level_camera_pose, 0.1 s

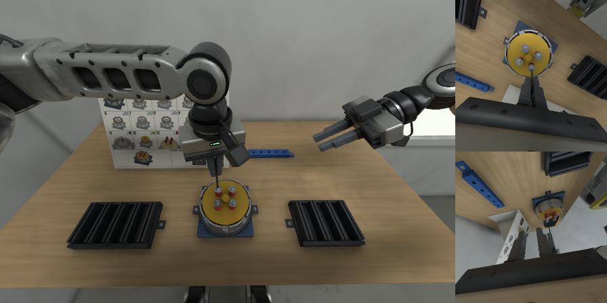R 230 255 271, -77 64 0, 0 0 -100, 22. L -27 284 207, 0 100 0, -96 0 -27, 4. Base. Head 0 47. Camera 1306, 0 73 68, 100 0 0
R558564318423564500500500400022 L493571302500600500404500473004 B500500500 E500500

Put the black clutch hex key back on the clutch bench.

L493573302500600500402500479000
